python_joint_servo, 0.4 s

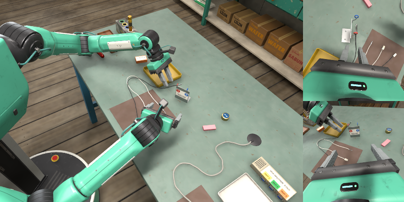R joints 49 -15 -54 69 -119 55 -32, 569 355 134, 5 86 -50, 100 -6 0, 110. L joints -9 52 24 110 -116 79 -13, 514 549 95, 54 -15 -83, -27 -96 0, 30. Torso joints 640. Camera 708 -178 869, -22 59 -78, 92 38 3
right.servo_j([0.861, -0.263, -0.941, 1.199, -2.073, 0.952, -0.551])
right.gripper.move(0.110)
left.servo_j([-0.153, 0.911, 0.426, 1.915, -2.018, 1.380, -0.233])
left.gripper.move(0.030)
torso.move(0.640)

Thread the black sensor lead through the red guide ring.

right.servo_j([0.861, -0.263, -0.941, 1.196, -2.072, 0.951, -0.552])
left.servo_j([-0.237, 0.858, 0.498, 1.947, -2.046, 1.368, -0.255])
